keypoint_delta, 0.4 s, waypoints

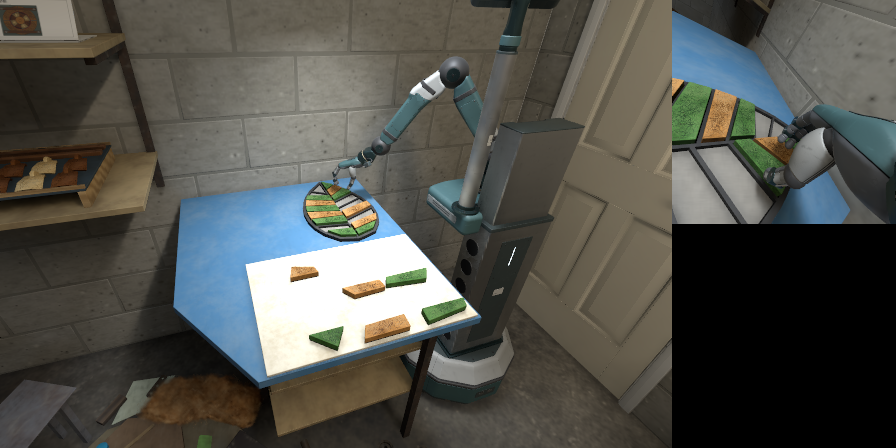R 44 645 1310, -19 98 -6, -88 -14 45, 43, tips 15 18 124, 21 76 126, 4 76 125. Base. Camera 711, 1 54 84, 100 -2 0

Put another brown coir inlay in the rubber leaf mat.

R500500500504501498496500502t500500500i500499500m500500500 B477500500
